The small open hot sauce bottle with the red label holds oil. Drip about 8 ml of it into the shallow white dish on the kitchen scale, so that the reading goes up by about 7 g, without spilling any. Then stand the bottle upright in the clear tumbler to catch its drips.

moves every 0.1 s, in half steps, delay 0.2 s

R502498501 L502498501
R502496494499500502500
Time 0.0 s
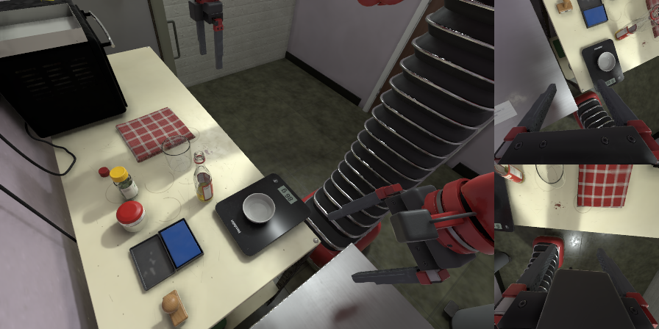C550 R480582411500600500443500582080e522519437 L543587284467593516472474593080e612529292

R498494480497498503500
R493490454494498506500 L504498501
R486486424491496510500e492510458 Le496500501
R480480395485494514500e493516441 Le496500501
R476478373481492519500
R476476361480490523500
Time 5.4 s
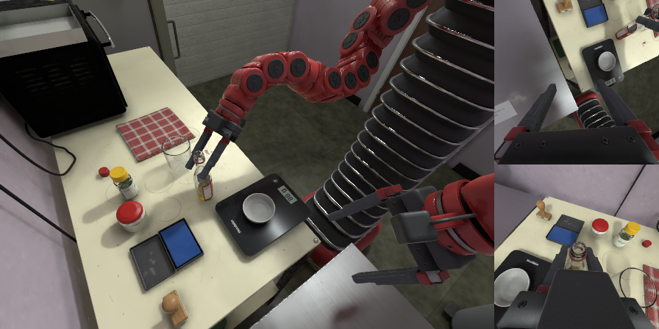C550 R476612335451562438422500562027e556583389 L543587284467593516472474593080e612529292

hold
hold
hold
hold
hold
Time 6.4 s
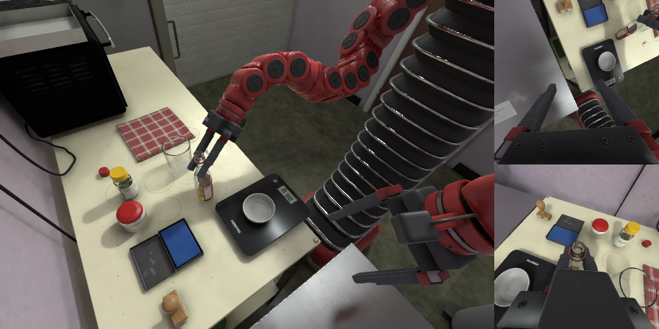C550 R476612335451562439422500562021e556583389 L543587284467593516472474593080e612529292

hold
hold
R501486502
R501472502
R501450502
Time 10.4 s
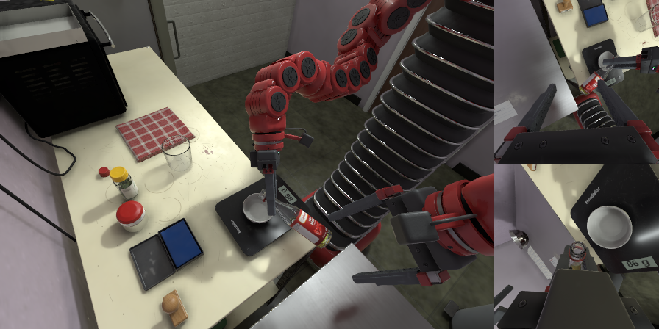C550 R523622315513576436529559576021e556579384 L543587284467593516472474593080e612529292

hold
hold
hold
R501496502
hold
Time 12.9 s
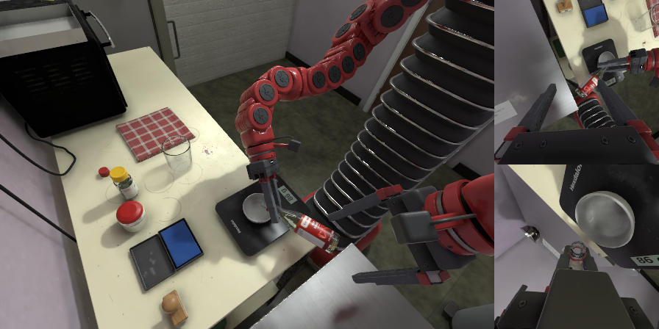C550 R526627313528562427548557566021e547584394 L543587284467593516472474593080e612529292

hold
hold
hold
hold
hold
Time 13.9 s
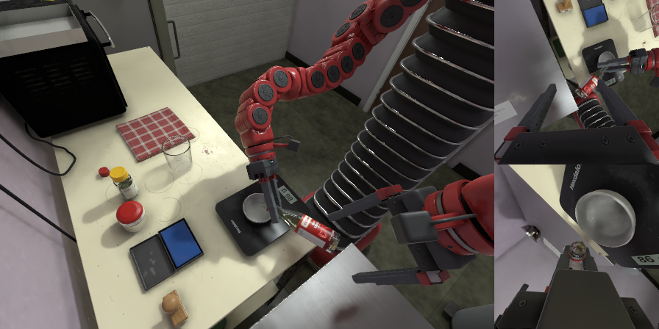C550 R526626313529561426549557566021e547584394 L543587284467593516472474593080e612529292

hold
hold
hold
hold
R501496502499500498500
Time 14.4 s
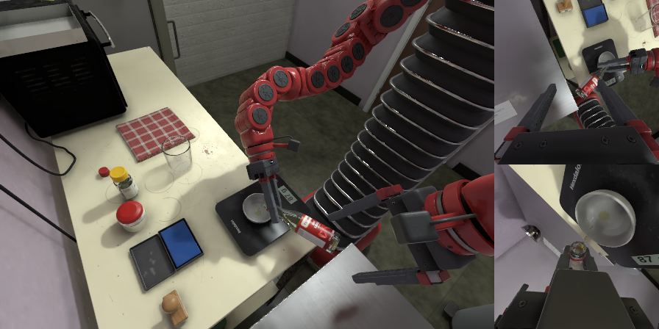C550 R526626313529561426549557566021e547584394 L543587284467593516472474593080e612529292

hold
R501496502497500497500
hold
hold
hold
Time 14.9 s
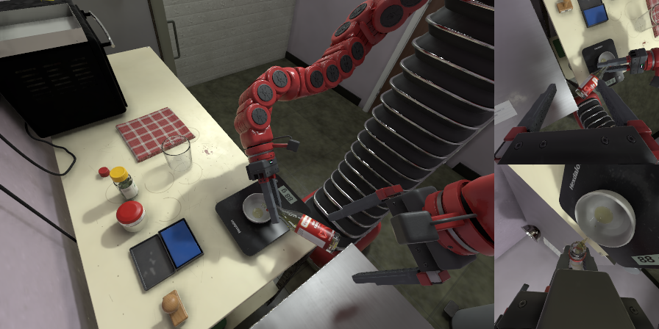C550 R526627313529560426549557566021e546585395 L543587284467593516472474593080e612529292

hold
hold
hold
hold
hold
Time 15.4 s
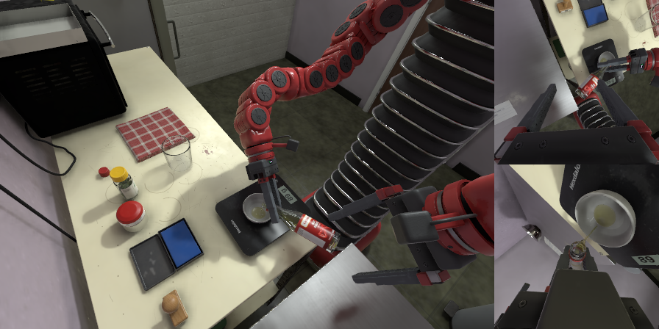C550 R526626313529560425549557565021e546585395 L543587284467593516472474593080e612529292

hold
hold
hold
hold
hold
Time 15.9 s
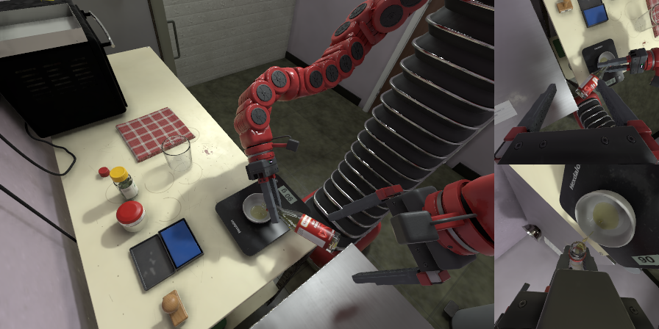C550 R526626313529560425549557565021e546585395 L543587284467593516472474593080e612529292

hold
hold
hold
R501500502509498513500
R501504504517498526500
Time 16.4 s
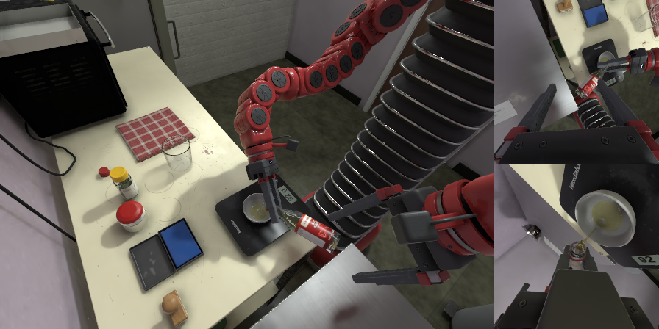C550 R526626313529560425549557565021e546585395 L543587284467593516472474593080e612529292

R499502504522500532500
R501498504521502527500e550494446
R501494504515502519500
R499494504509500513500
R499494502504500507500
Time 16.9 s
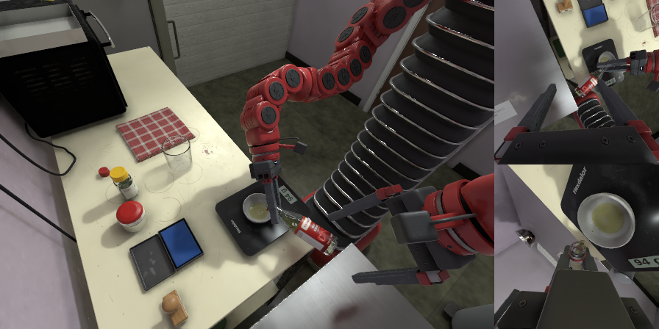C550 R526627313521570432541557571021e553583388 L543587284467593516472474593080e612529292

hold
hold
R503498503
hold
hold
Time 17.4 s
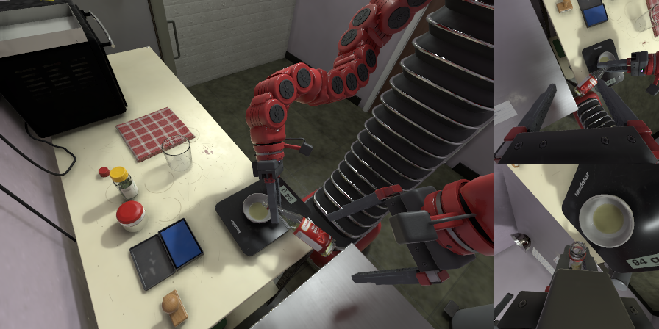C550 R526627313516574435538557573021e556583385 L543587284467593516472474593080e612528292

hold
R501496502
hold
hold
hold
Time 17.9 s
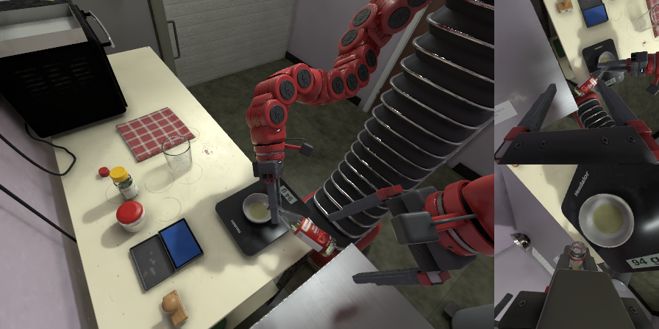C550 R526627313516574435538556573021e556583385 L543587284467593516472474593080e612528292

R501496502
R496490507501498502500
R488482513502498507500
R471468525505496516500
R456452535509494524500
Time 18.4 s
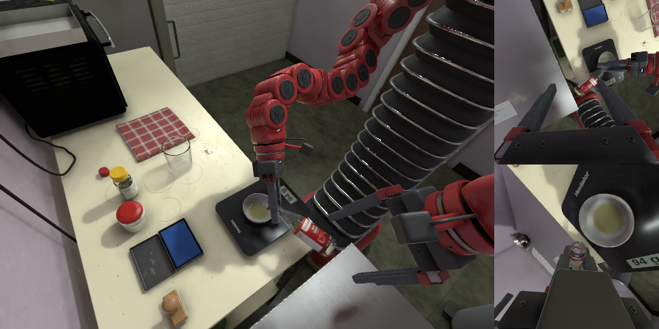C550 R525626314516574435537556574021e556583385 L543587284467593516472474593080e612528292

R440436546513492533500
R430426552515490538500
R426424557517490541500
R422422557516490543500
R421426559516488543500e487436496 Le497500497
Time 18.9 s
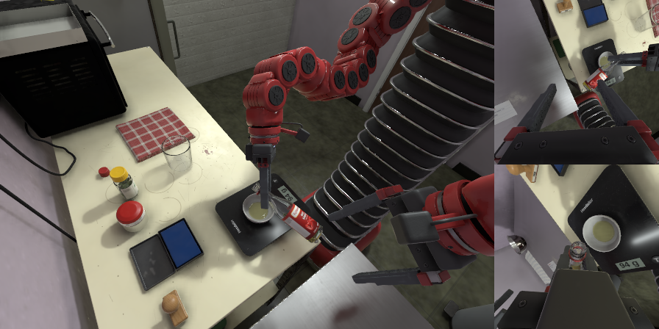C550 R516617321504581441523556579021e554576383 L543587284467593516472474593080e612528292

R417430560516488543500e489438496
R416438562518488543500e489444501 Le496506501
R416444562518490543500e489458503
R416452562518490543500e487476502
R415452560516490543500e486484506
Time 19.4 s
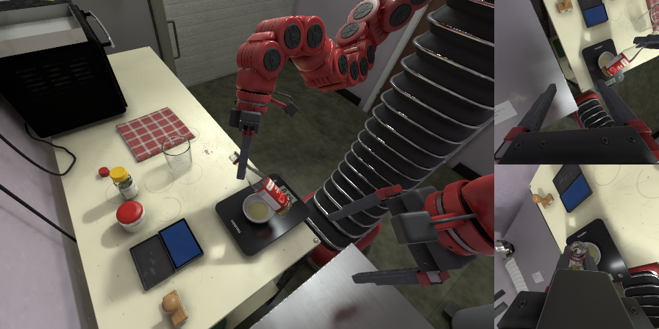C550 R501605331486585450502551586021e552567383 L543587284467593516472474593080e612528292

R414452561516490543500e484484510
R416454562516490543500e488482513
R416454562516488543500
R417450560516488543500
R414450561518490543500
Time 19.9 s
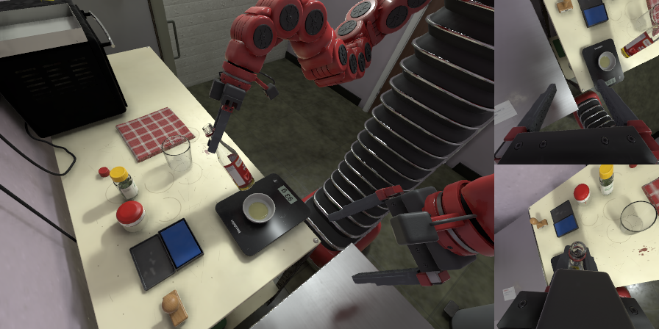C550 R483595344463583459481536591021e549562384 L543587284467593516472474593080e612530292

R415450560518490543500
R415454558518490543500
R415458558516488543500
R420470557515490540500
R428478551514490536500
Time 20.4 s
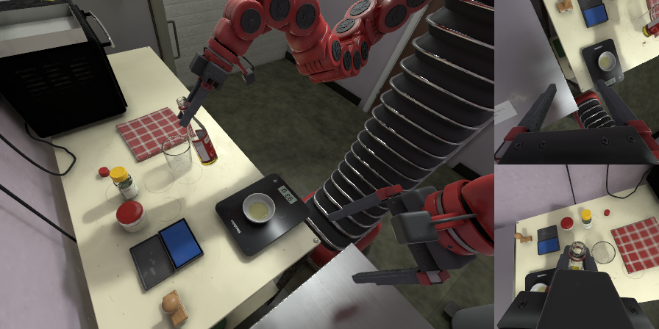C550 R465586355442574465466517593021e545563388 L543587284467593516472474593080e612530292

R443490541510494528500
R461496530508494521500
R481498515
R491498508
hold
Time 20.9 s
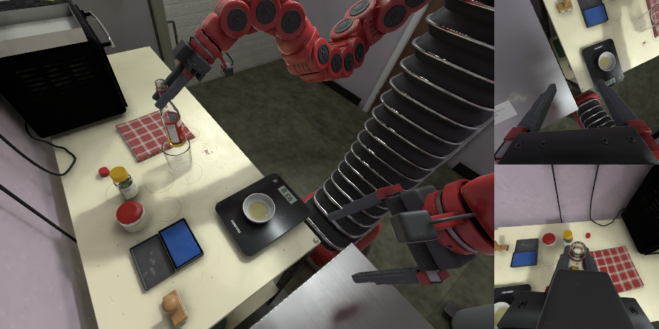C550 R453583363430564467459502591021e542566392 L543587284467593516472474593080e612530292

hold
hold
R503504503
R503514503
R504532501
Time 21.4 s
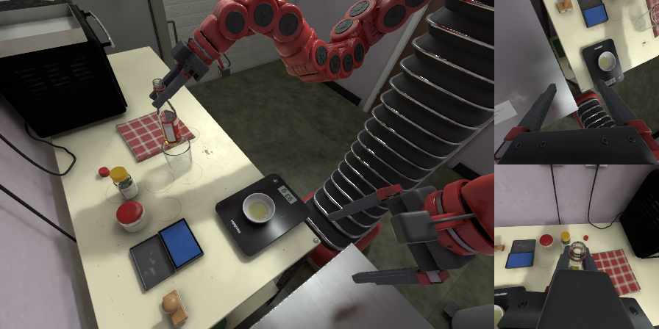C550 R452583364429562467458501591021e542567393 L543587284467593516472474593080e612530292

R502550501
R501568502
R503580505
R503582505
R503574505
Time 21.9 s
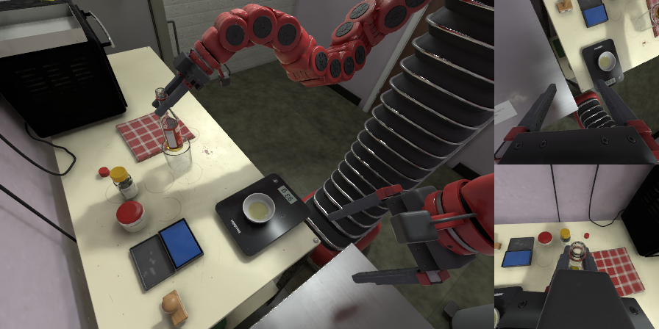C550 R452590364429562467458500591021e544572393 L543587284467593516472474593080e612529292

R503558503
R504538501
R504522501
hold
hold
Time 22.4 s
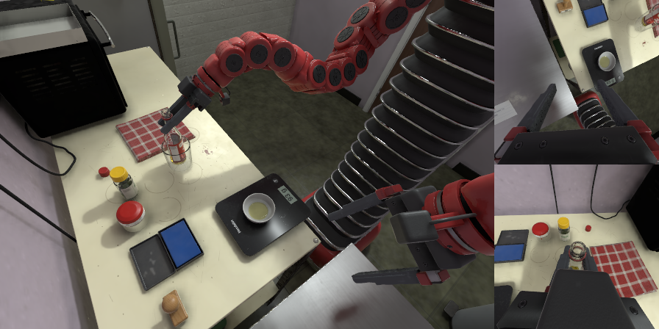C550 R452605364429562467458501591021e546581395 L543587284467593516472474593080e612530292

hold
hold
R502498501
R502502501
R502508501
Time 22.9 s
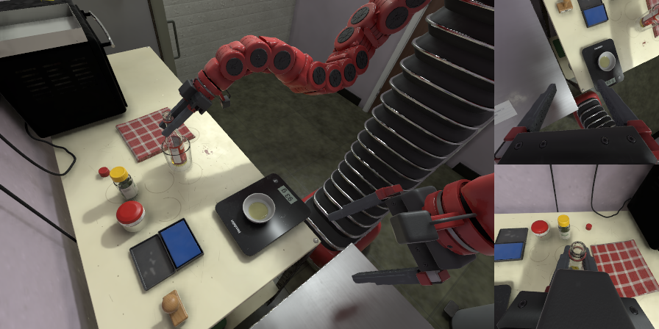C550 R452606364429562467458501591021e546581395 L543587284467593516472474593080e612530292

R501510502
R503512503
R501512502
R501512502
R501512502
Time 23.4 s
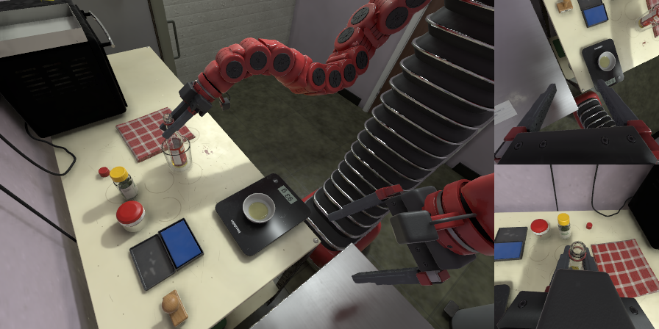C550 R452608364429562467458501591021e547583395 L543587284467593516472474593080e612530292

R501496502
hold
hold
hold
hold
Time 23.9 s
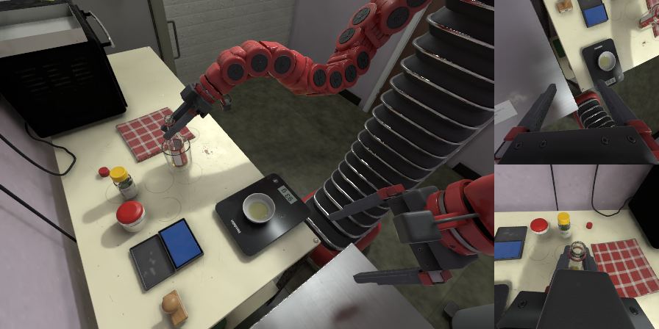C550 R452609364429562467458500591021e547583396 L544587284467593516472474593080e612530292

hold
R502498501500500500523
hold
hold
hold
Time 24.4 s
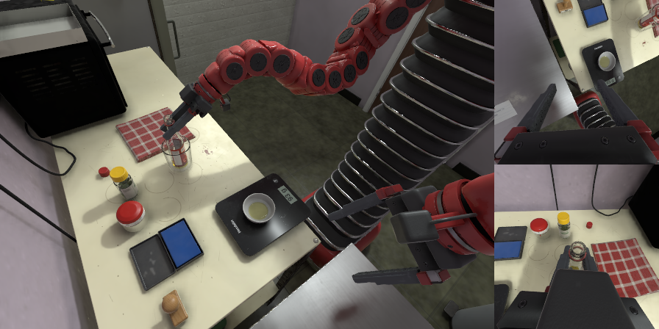C550 R452609364429562467458501591021e547583396 L543587284467593516472474593080e612530292

hold
hold
R503496503499500502506
R507492504
R514486509500500500513
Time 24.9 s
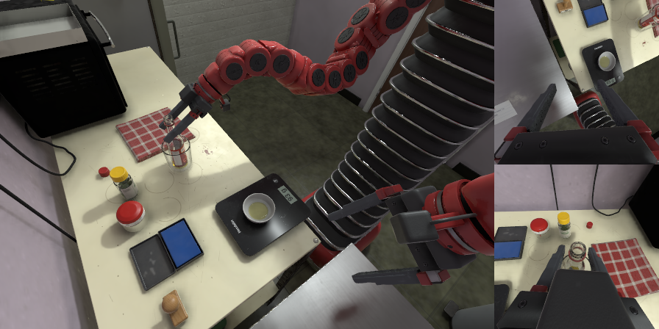C550 R452609364429563467458501591044e547583396 L543587284467593516472474593080e612530292

R526476512500500500500
R538464518500500500509
R551452524
R562442530500500500506
R567440533
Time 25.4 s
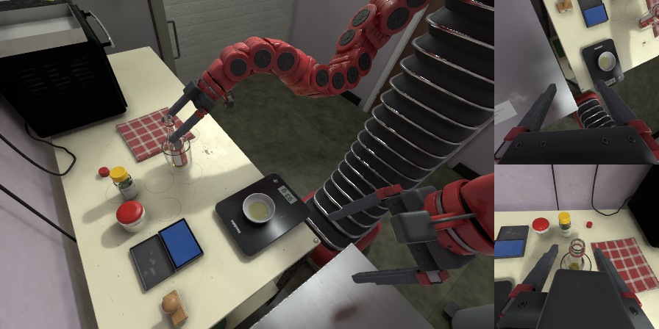C550 R456605366429562467458501591072e551582394 L543587284467593516472474593080e612529292

R567444533
R555454525
R540464521
hold
hold
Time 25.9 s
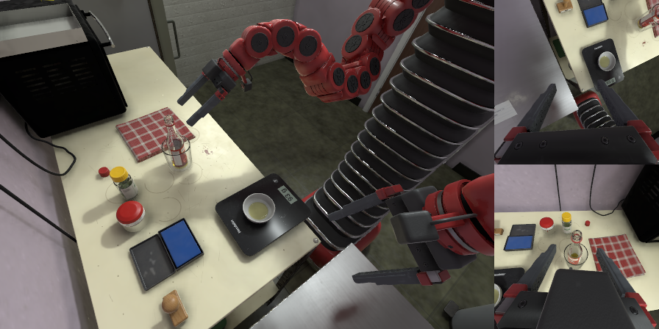C550 R467595371429562467458501591078e557580391 L543587284467593516472474593080e612529292

hold
R504498501
hold
hold
hold
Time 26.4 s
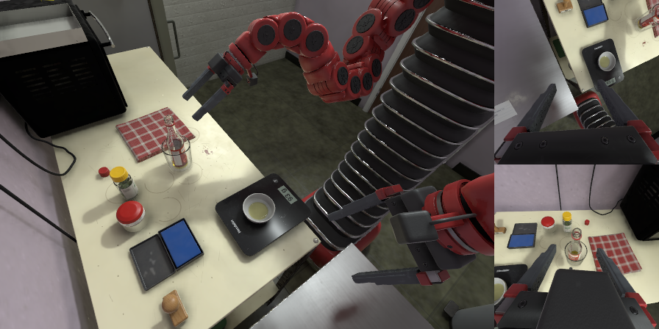C550 R470593372429562467458501591078e559579390 L543587284467593516472474593080e612529292

hold
hold
hold
hold
hold
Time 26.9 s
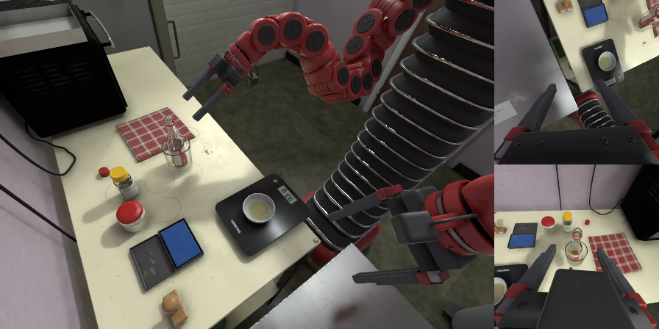C550 R470593372429562467458501591078e559579390 L543587284467593516472474593080e612529292

hold
hold
hold
hold
hold
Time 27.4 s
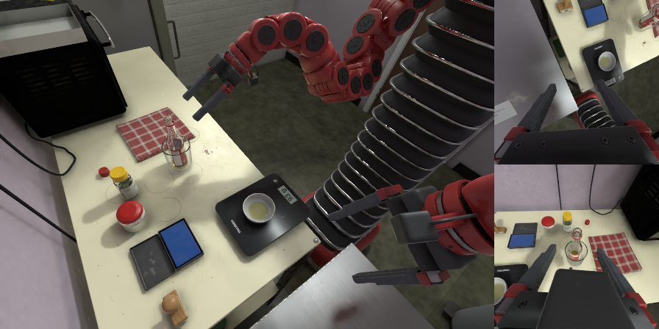C550 R470593372429562467458501591078e559579390 L543587284467593516472474593080e612529292

hold
hold
hold
hold
hold
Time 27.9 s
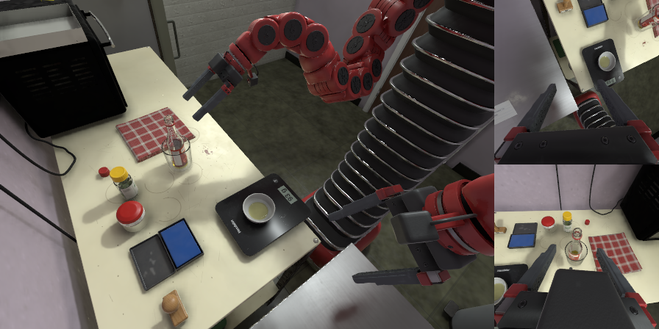C550 R470593372429562467458501591078e559579390 L543587284467593516472474593080e612529292

done
